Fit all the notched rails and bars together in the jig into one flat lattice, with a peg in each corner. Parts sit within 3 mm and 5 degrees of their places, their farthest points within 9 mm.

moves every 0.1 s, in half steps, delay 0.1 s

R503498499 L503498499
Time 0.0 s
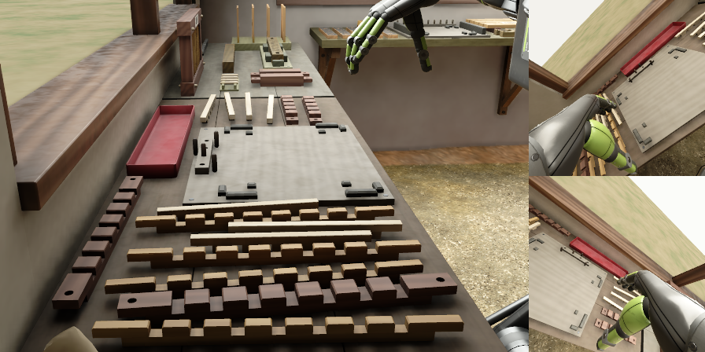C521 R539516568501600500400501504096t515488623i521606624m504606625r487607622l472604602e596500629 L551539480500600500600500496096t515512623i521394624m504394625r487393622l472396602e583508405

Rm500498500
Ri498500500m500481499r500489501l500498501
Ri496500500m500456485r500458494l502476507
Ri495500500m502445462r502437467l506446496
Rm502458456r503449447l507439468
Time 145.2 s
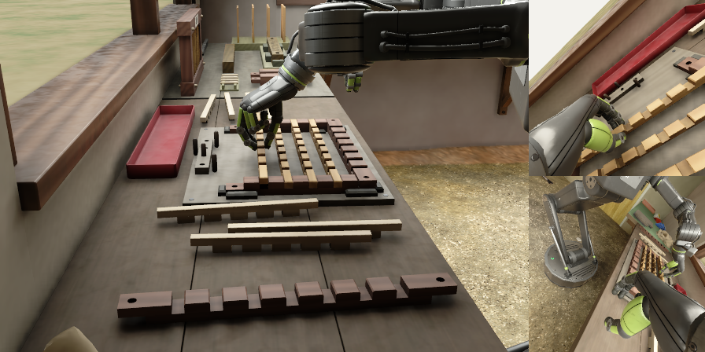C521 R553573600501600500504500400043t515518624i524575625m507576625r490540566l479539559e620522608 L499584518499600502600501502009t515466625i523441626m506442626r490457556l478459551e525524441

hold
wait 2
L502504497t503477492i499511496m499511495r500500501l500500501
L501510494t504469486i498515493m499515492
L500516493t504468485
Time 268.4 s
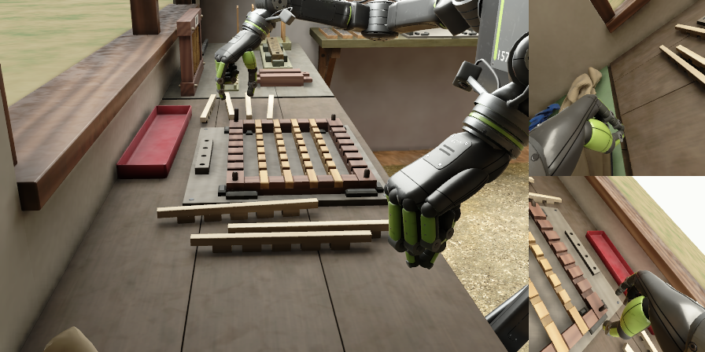C521 R484571568501600499411501455032t515513625i515578626m506543574r490540566l479539559e572535610 L540572381501600501598499521000t514462623i519451625m506456568r490459560l479460555e634518355

Rt500509500
Rt500499499i500497499
Rt501510498i502488497m500500499r500500499l500500499
Rt500504500i500499500m499500500r499500500l500500501
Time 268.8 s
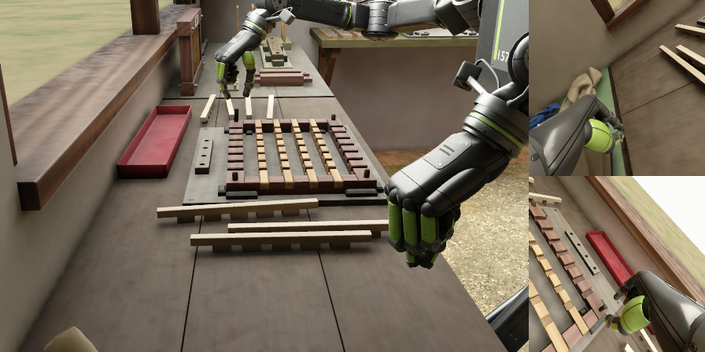C521 R484571568501600499411501455018t515523625i515567626m506543574r490540566l479539559e572535610 L540572381501600501598499521000t514462623i519451625m506456568r490459560l479460555e634518355

hold
Rt500501500i499501500l500500501
Ri499502500
Rm501500500
R501500498t499500501
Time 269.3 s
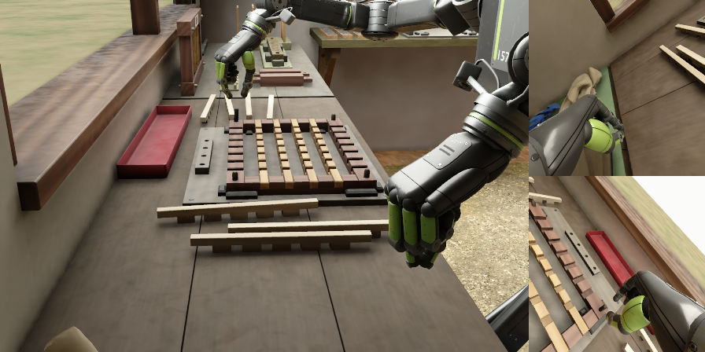C521 R484571568501600499411501455011t516528624i515564625m506543574r490540566l478539560e572535610 L540572381501600501598499521000t514462623i519451625m506456568r490459560l479460555e634518355

hold
hold
hold
R502500501
hold
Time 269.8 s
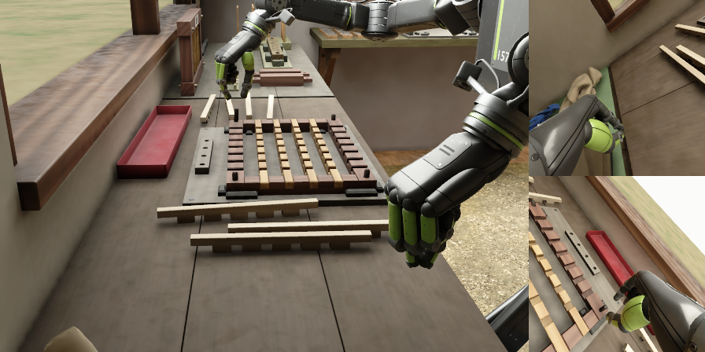C521 R483571568501600499411501455012t515528625i515566625m507543574r490540566l478539560e572535610 L540572381501600501598499521000t514462623i519451625m506456568r490459560l479460555e634518355

R501500498
hold
hold
hold
R502500501502500501500
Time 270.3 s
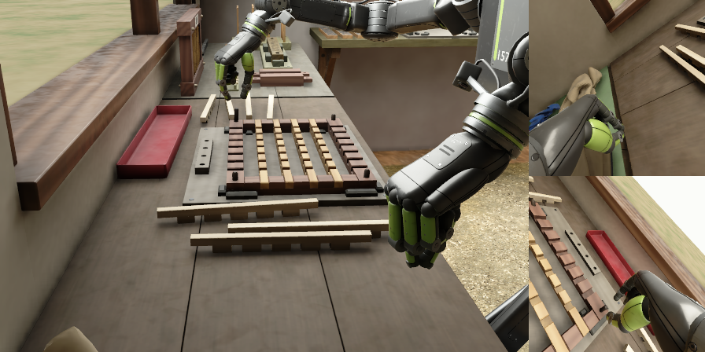C521 R483572568501600499411501455012t515528625i515566625m507543574r490540566l478539560e572536610 L540572381501600501598499521000t514462623i519451625m506456568r490459560l479460555e634518355

hold
R503500499
hold
hold
hold
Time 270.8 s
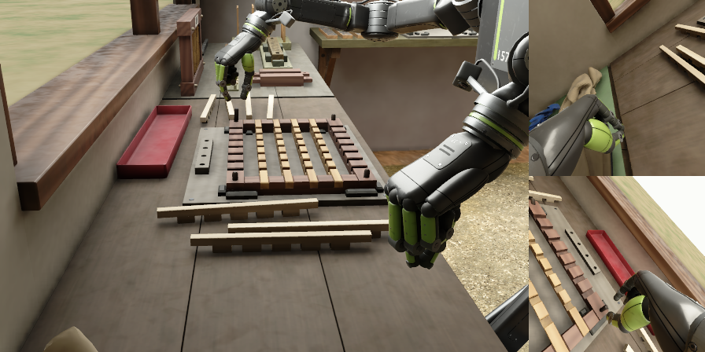C521 R483572568501600500411501455012t515528625i515566625m507543574r490540566l478539560e572536610 L540572381501600501598499521000t514462623i519451625m506456568r490459560l479460555e634518355

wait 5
R504500493499496502500t500507499i500496500
R508504486499492502500
R512504484500488500500i500496500
R512502484500488500500t500504500i500496500
Ri500496500
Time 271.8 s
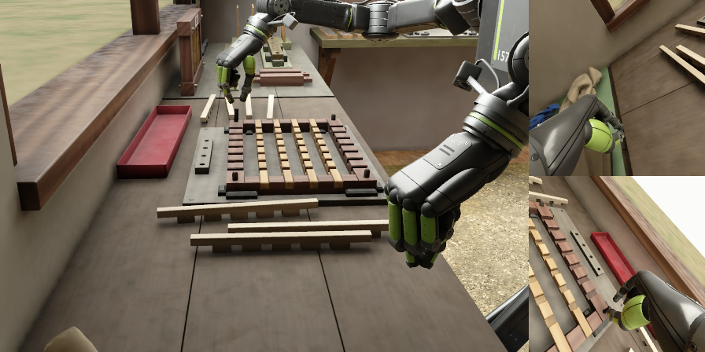C521 R485573566500600500413500450004t515534624i515562625m507543574r490540566l478539560e572536610 L540572381501600501598499521000t514462623i519451625m506456568r490459560l479460555e634518355

R502500497t500503500i500496500
Rt501503499i501496499
Rt501513496i502487496m500500498r501500498l501500498
Rt501504499i501496499m499500500r501500500l501500499
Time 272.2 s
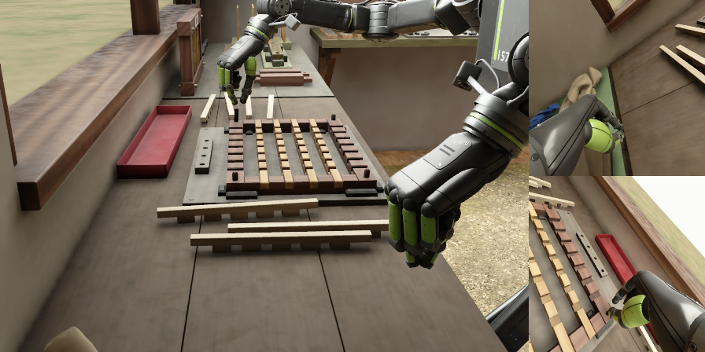C521 R485574564500600500415500448000t515537624i516558625m507543574r490540566l478539560e572536610 L540572381501600501598499521000t514462623i519451625m506456568r490459560l479460555e634518355

Rt501510497i502491497m500500498r500501498l501500498
Rt499495501i499505501m500500501r500500501l500500501
Rt500499500i499500500m500500499r499500500l500499500
R503500499t500496501i499504501m500500502r500500501l500500501
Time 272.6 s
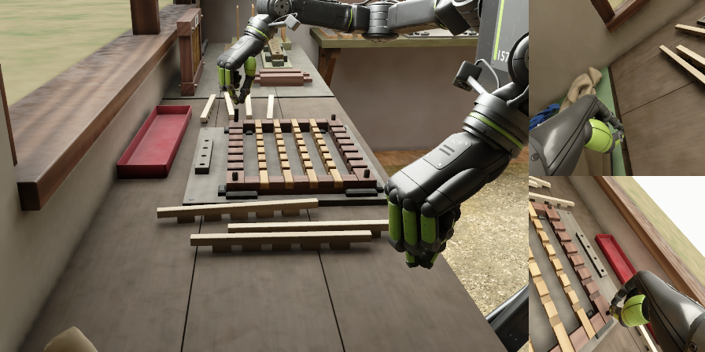C521 R485573564500600500415500448000t515540623i517555624m506543573r490540565l479539559e572536610 L540572381501600501598499521000t514462623i519451625m506456568r490459560l479460555e634518355

R503512499t501504499i501496499m499500500
R503524499t501510497i502491497m500500497r500500497l500501498
R503524499t501514495i502487495r500500497l501500497 Li500498500
R503518499498498499500t501508497i501492497r500500497l501500497
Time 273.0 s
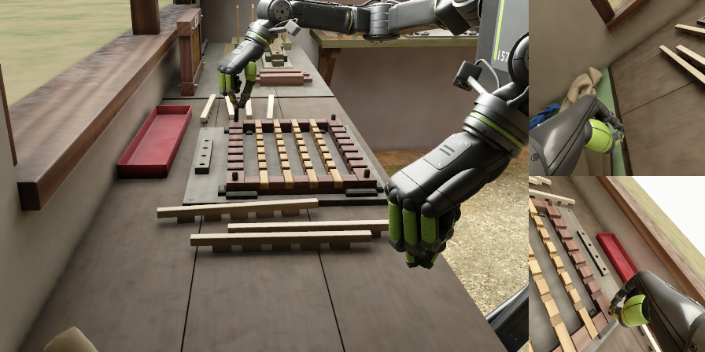C521 R485577564501600500415500448000t516542623i517553624m506544572r490540564l479540558e572537610 L540572381501600501598499521000t514462623i519451625m506456568r490459560l479460555e634518355

R502512501t499495502i499504502m500500502r500500502l500500502
R502506501500500500500m500499503r500500502l500500502
Ri499504501m500500502r500500502
Rm500500502r500500502l500500501
